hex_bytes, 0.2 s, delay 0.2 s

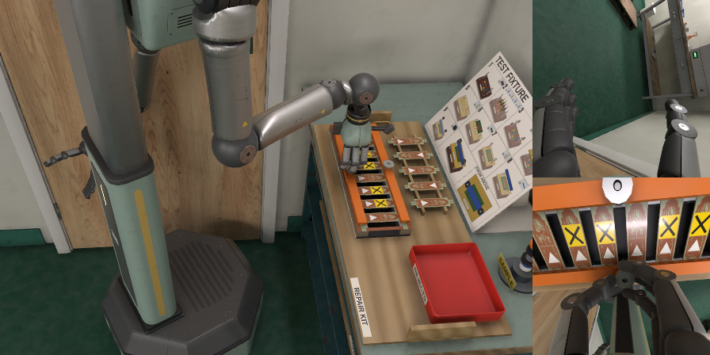R 250 991 1039, 0 100 -1, 8 -1 -100, 22, tips 0 -15 144, 23 5 143, 0 25 147, -23 7 143. L -564 1190 1151, -64 47 -61, -63 -77 7, 126, tips 0 76 145, 23 -74 147, 0 -74 147, -23 -74 147. Base. Camera 1845, 2 71 70, 100 -3 0

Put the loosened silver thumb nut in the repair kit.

7E88047FE7FC7E8252F018007E680D80080080080081880F800800800800800800800800800000800800800800800800800800800800800800800800800
